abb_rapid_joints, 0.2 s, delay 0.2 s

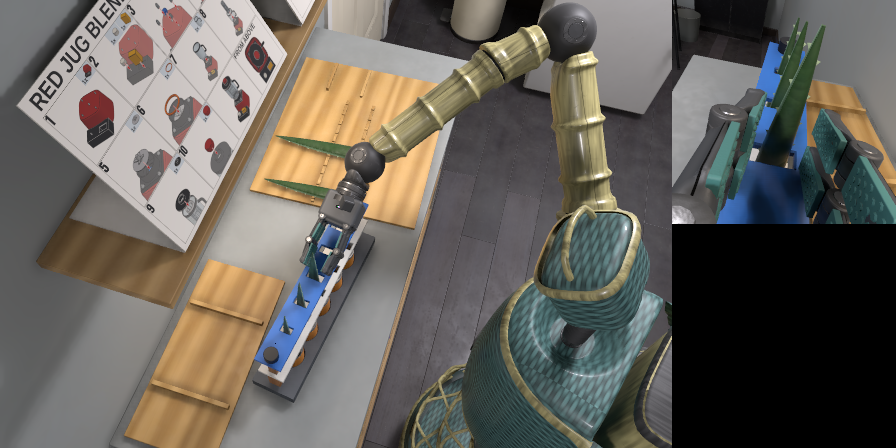R joints 143 31 50 121 36 -31 78, 542 143 1069, -15 92 -37, 99 16 -1, 37. Torso joints 433. Base. Camera 145 605 2223, 31 -41 -86, -80 -60 0
MoveAbsJ [143.1,30.6,49.9,121.0,36.4,-31.4,78.1], vmax, fine, tool0;
g_MoveTo 37.0;
Set_torso [433.0];
Set_base [0.0,0.0,0.0];

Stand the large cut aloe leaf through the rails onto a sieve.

MoveAbsJ [147.2,33.1,44.2,116.4,32.6,-40.5,81.8], vmax, fine, tool0;
g_MoveTo 42.8;
Set_base [0.1,0.0,0.0];
